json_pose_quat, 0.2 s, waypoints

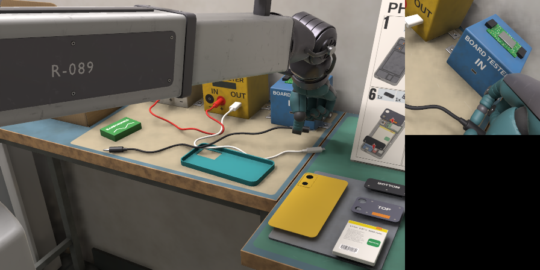R 750 -121 34, -17 3 -98, 97 15 -17, 0, tips 19 37 104, 20 58 104, 7 32 70, -7 29 64, -17 31 57. Base. Camera -91 -433 505, 75 48 -46, 50 -86 -8
{"arm": {"position": [0.750, -0.121, 0.034], "rotation": [0.077, -0.651, -0.754, 0.044], "gripper": 0.000, "thumb": [0.019, 0.037, 0.104], "index": [0.020, 0.058, 0.104], "middle": [0.007, 0.032, 0.070], "ring": [-0.007, 0.029, 0.064], "little": [-0.017, 0.031, 0.057]}, "base": [0.000, 0.000, 0.000]}

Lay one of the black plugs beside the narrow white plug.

{"arm": {"position": [0.753, -0.118, 0.013], "rotation": [0.089, -0.645, -0.758, 0.051], "thumb": [0.021, 0.047, 0.099], "index": [0.021, 0.049, 0.099], "ring": [-0.008, 0.029, 0.063], "little": [-0.016, 0.031, 0.057]}}
